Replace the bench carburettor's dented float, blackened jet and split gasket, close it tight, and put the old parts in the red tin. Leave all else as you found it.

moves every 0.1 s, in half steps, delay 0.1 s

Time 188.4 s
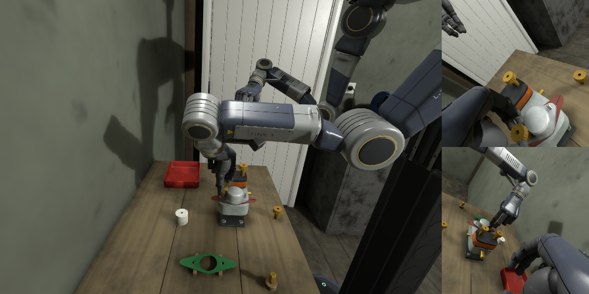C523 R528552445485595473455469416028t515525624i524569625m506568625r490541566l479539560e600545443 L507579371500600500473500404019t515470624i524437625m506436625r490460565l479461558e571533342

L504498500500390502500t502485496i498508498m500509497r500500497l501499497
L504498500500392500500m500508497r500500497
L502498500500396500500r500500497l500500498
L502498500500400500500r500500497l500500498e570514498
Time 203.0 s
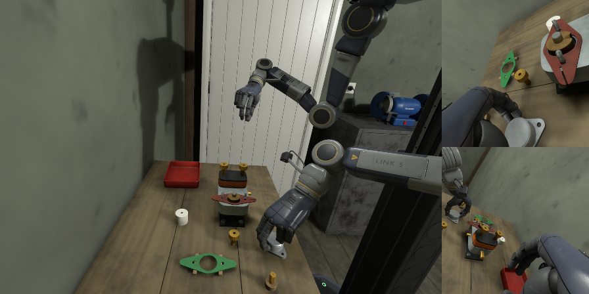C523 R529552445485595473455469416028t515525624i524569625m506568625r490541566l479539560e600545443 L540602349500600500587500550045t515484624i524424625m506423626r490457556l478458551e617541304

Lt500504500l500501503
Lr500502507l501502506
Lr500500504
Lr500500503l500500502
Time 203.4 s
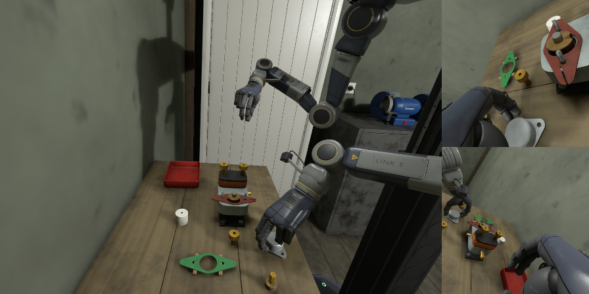C523 R529552445485595473455469416028t515525624i524569625m506568625r490541566l479539560e600545443 L540602349500600500587500550055t515488624i524419625m506418626r490459561l478460555e617541304

Lr500500502l500500502
Lr500500502
Ll501501503
Lr500500502
R502500496500502500500 L502496500
R501502482502518498500 L502478500r500501501
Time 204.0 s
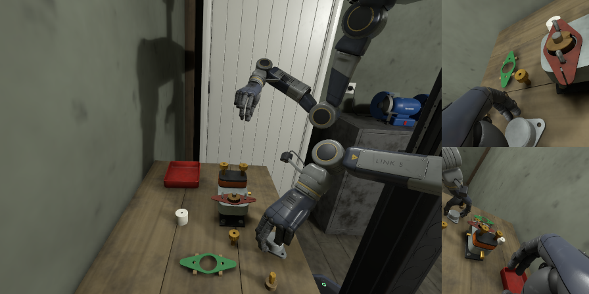C523 R528552445485595473455469416028t515525624i524569625m506568625r490541566l479539560e600545443 L540602349500600500587500550055t515488624i524419625m506418626r490459565l479461560e617541304

R499504462506540496500 L502458498500502500500
R499508440507564493500 L501442492500510502500
R498510424509580491500 L501434482498522504500
R496508428507578493500 L498438474499534508500e503468434
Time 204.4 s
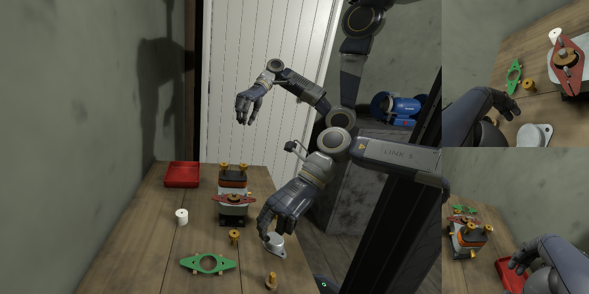C523 R527555436482597483426476437028t515525624i524569625m506568625r490541566l479539560e611546434 L540592348499600500589501545055t515488624i524419625m506418626r490460566l479461560e617540302

R495506438506568496500 L493448468499544510500e501454416
R493508444503562494500e559482481 L491450467497550510500e505442411
R493508444501562492500e532488495 L491448467499552510500e519436418
R493506444501562492500e505500512 L493446466501554510500e532430429
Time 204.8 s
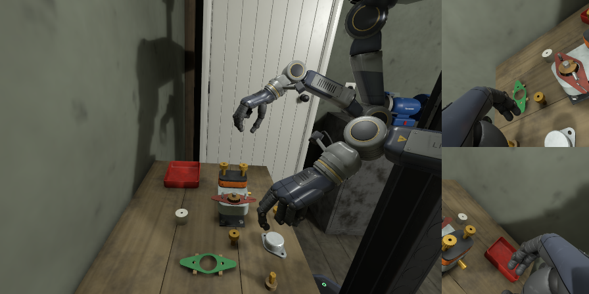C523 R526557422483599496403483480028t515525624i524569625m506568625r490541566l479539560e629542425 L538580341492600499599508512055t515488624i524419625m506418626r490460566l479461560e618531286

R494506446501562492500 L495446464501556512500e533424433
R494504456500554494500 L495452468501546510500e519426440
R496504470498542496500 L496464476501534508500e506436453
R496504476498532496500 L497472484502528506500e497440460
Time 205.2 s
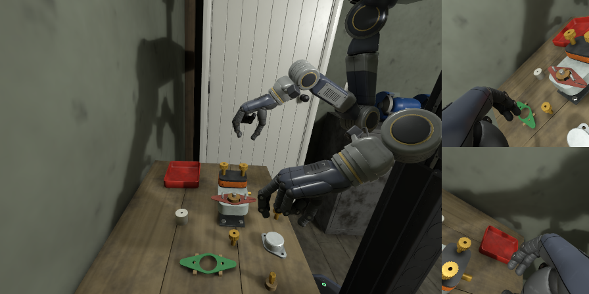C523 R525558411488599503403488521028t515525624i524569625m506568625r490541566l479539560e624544430 L536570333485599504596515476055t515488624i524418625m506418626r490460566l479461560e624515271

R498506478498530496500 L497474486502526506500e489436461
R498504478498530496500 L497474484502526506500e487434465
R498504478498530496500e401494538 L499476482502526504500e496448476
R500502478498528496500e409490517 L499474482502524504500e515476493
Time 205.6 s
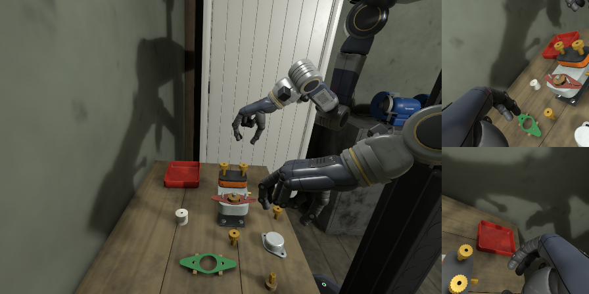C523 R524559406492600504410491543028t515525624i524569625m506568625r490541566l479539560e606545441 L535564330482598509588520457055t515488624i524418625m506418626r490460566l479461560e622501263

R500502478498526496500 L499476484502520504500e522496502
R501502482498524496500 L501480488502518504500e518500505
R499502484496522496500 L501482490502518504500e512502505
R499502484496520498500 L499482490502518502500e508504503
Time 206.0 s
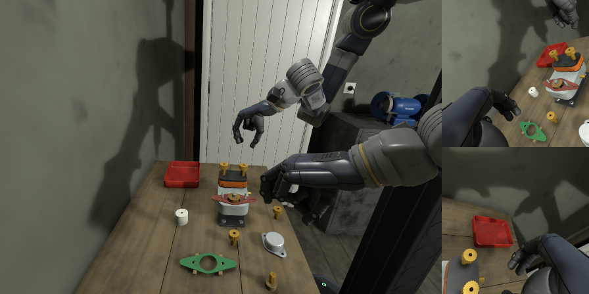C523 R524560401495600504420494560028t515525624i524569625m506568625r490541566l479539560e589543443 L534559326481597513580523445055t515488624i524418625m506418626r490460566l479461560e626498262

R499502484498520498500 L499482492502518502500e504504504
R499502482498520498500e477494468 L499482492502518504500e504506504
R499500482498522498500e506504445 L499482490502518504500e502510506
R501502484498522496500e525508432 L499482490502518502500e503516508
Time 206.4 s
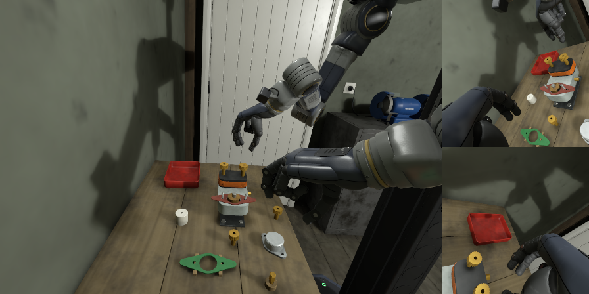C523 R523560397497600503431496572028t515525624i524569625m506568625r490541566l479539560e582541439 L533556324481597517571525435055t515488624i524418625m506418626r490460566l479461560e628498263

R501510482498524496500e528504429 L499480486502524504500e499528512
R500522476496530498500e522498428 L496474480504534506500e490544519
R500530478496528498500e515496443 L494480478506534503500e482548522
R501536488498516498500e512498475 L497502488504522502500e484540519
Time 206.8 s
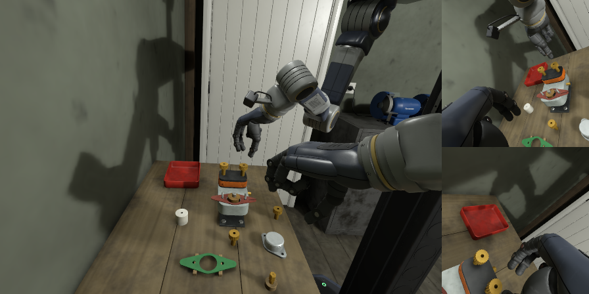C523 R523564392500600501447499585028t515525624i524569625m506568625r490541566l479539560e587542423 L532551320482596524556530422055t515488624i524418625m506418626r490460566l479461560e628505266

R500530500 L500514498502510502500e491526515
hold
hold
L504500502
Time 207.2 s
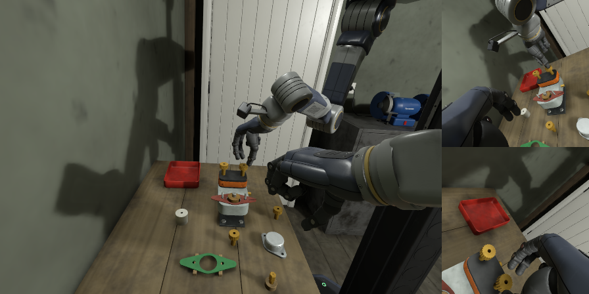C523 R523569391500600500451500587028t515525624i524569625m506568625r490541566l479539560e588542421 L532552319483595527550532419055t515488624i524418625m506418626r490460566l479461560e626511269

hold
R502504500
R502516502 L500498502
R502524502t500505500i500495500m500495500
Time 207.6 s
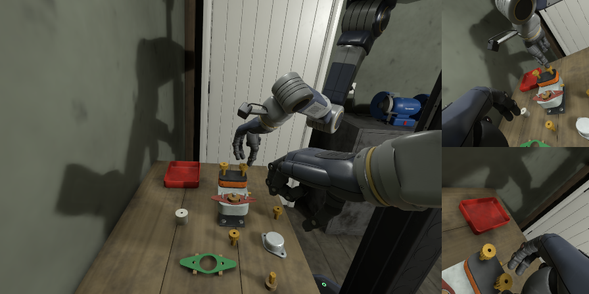C523 R523569391500600500450500587028t515525624i524569625m506568625r490541566l479539560e588542421 L532553319483595527550531419055t515488624i524418625m506418626r490460566l479461560e626511269

R502524502
R502518502t500505500i500495500m500495500
R502510502t500504500i500500499m501500500
R502504502500490500500t500503499i500498499m500498499
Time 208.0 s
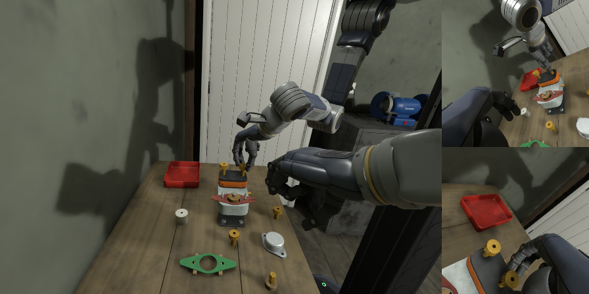C523 R523574391500600500450500587021t515529625i524565626m506565626r490541566l479539560e590542421 L532553319483595527550531419055t515488624i524418625m506418626r490460566l479461560e626510269

R504502502500468500500t501511496i499494498m500493497r500500498l500501498
R502500502498440500500t502519493i498489497m499489495r500500497l500500497
R502500502498414500500t502520493i498488497m500488495
R502498502500398502500m500489496r500500497l501500497
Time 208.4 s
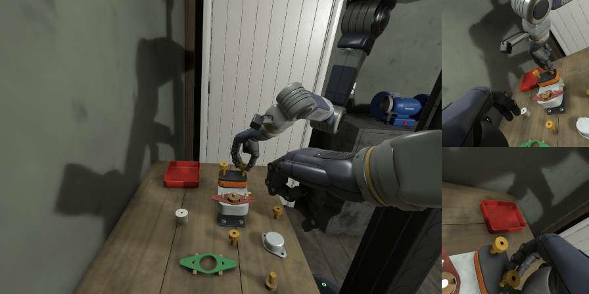C523 R523575391501600500425501566017t516532623i524564625m506564625r490541564l479539557e594544426 L532553319483595527550531419055t515488624i524418625m506418626r490460566l479461560e626510269

R502498502500392502500t501519493r500500497
R502498500500394500500l501501498
R502498500500402500500t500519493r500500497l500500498
R502498500500408502500
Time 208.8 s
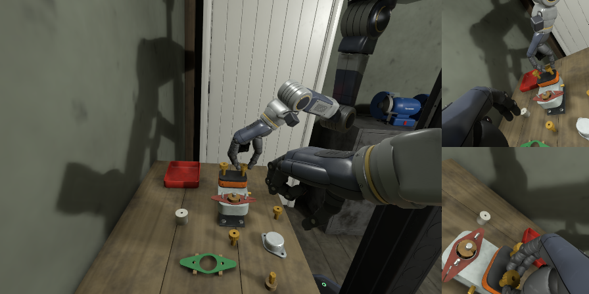C523 R523574391501600500400501494017t516532624i524564625m506564625r490540561l479540555e609546437 L532552319483595527550531419055t515488624i524418625m506418626r490460566l479461560e626510269

R502498500500410502500r500501497l500500498
R502500500500410500500
R502500500500406500500
R502500500500400500500r500501498l500501499
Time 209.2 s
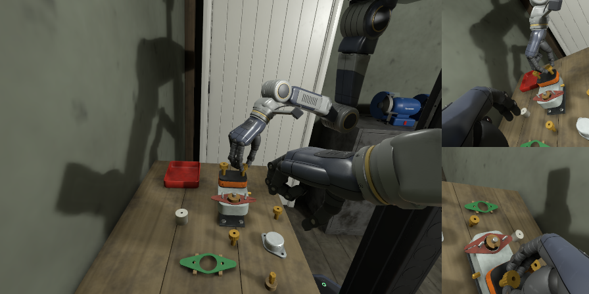C523 R523574391500600501426501432017t516531624i524563625m506563625r490541558l479540553e610546436 L532553319483595527550531419055t515488624i524418625m506418626r490460566l479461560e626510269

R504500500500394500500
R504500500500392498500
R502500500500390498500
R504498500500390500500t500521493i499491497m500491496r499501499l500501499
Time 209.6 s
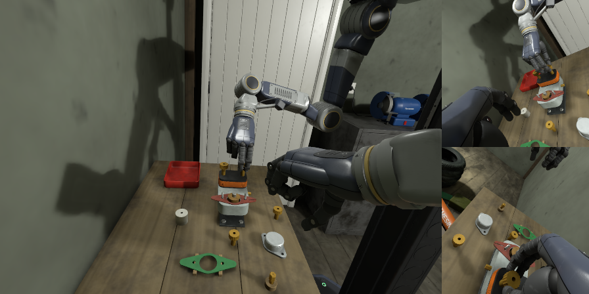C523 R522574391500600501496501400017t516531624i524563625m506562625r490542557l478541552e594544433 L532553319483595527550531419055t515488624i524418625m506418626r490460566l479461560e626510269

R504498500500392500500
R504500500500392500500
R504498500500414500500t500511497i499496499m500496498
R504498500500456500500t501500500i499500500m500500501r501499500l500499501
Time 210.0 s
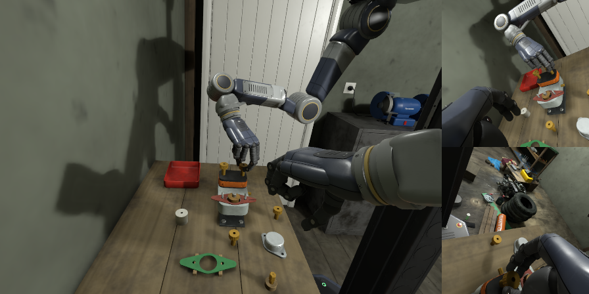C523 R522574391500600500569500428017t515530624i524563625m506562625r490543556l478542551e573537431 L532553319483595527550531419055t515488624i524418625m506418626r490460566l479461560e626510269

Rt500499500i500502500m500502500
R504500502500498500500t500498500i500503500m500503500
R502500502t499498500i500504500m500504500
Ri500503500m500503500
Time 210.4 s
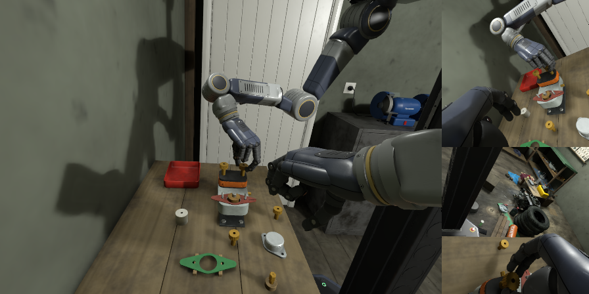C523 R523574391500600500577500437023t516527624i524565625m506565625r491542556l478541552e569535430 L532553319483595527550531419055t515488624i524418625m506418626r490460566l479461560e626510269

Rt500499499
hold
Rm500501500r500500501
R500498504t500499500i500501500r500499504l500500503
Rr500499503l501499503
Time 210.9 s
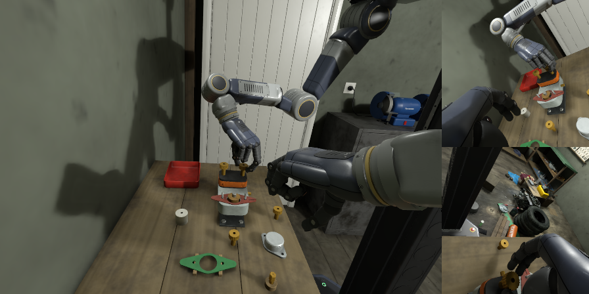C523 R522574391500600500577500436026t516526623i524567625m506567625r491542556l478541552e569535430 L532553319483595527550531419055t515488624i524418625m506418626r490460566l479461560e626510269

Rt499499501m500501500r499499506
Rl501498503
R502500502r500500504l501498503
R502500502500508500500r500500502
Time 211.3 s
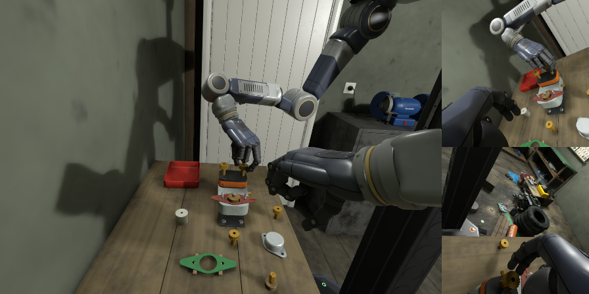C523 R522574391500600500577500436028t515524624i524568625m506568625r490540562l479539555e569535430 L532553319483595527550531419055t515488624i524418625m506418626r490460566l479461560e626510269

R502500504500546500500r500500502l500500502
R504498504500586502500r500500502
R504500504500604502500
R504500504498608500500l500501501
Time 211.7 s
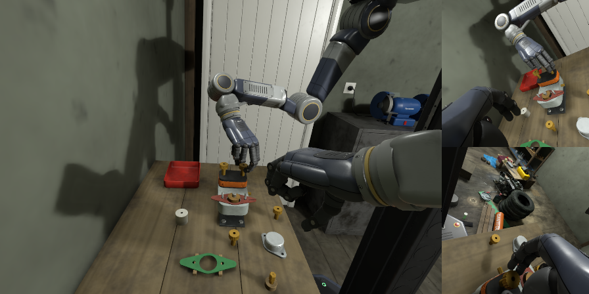C523 R522574391500600501552501414029t515524624i524568625m506568625r490540565l479538558e576539431 L532553319484595527550531419055t515488624i524418625m506418626r490460566l479461560e626510269

R504498502498608500500
R502498502500608500500
R502500502500608500500
R502500502500606500500
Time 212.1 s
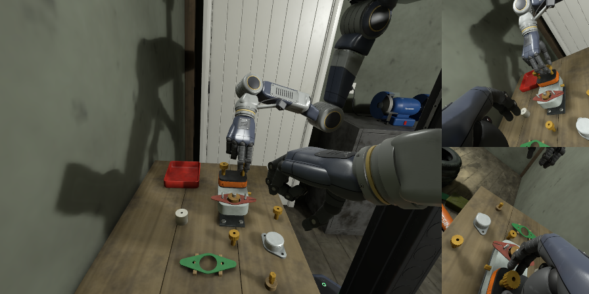C523 R523574392500600501473501404029t515524624i524568625m506568625r490540566l478539559e597545433 L532553319483595527550531419055t515488624i524418625m506418626r490460566l479461560e626510269

R502498500498600502500
R502498500498594502500
R502500500500590500500
R502500498500590500500
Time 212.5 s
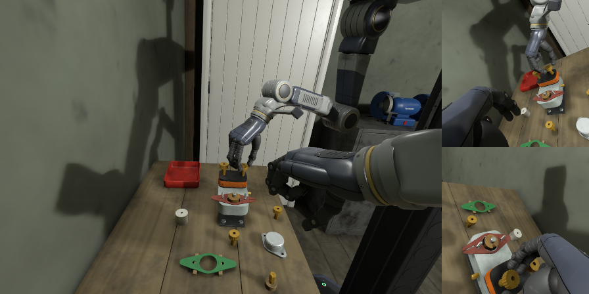C523 R523574392500600500414500449029t515524624i524568625m506568625r490540566l478539559e612545437 L532553319483595527550531419055t515488624i524418625m506418626r490460566l479461560e626510269

R502500498500592500500
R500500500500600500500
R500498502500608502500
R500498502500610502500
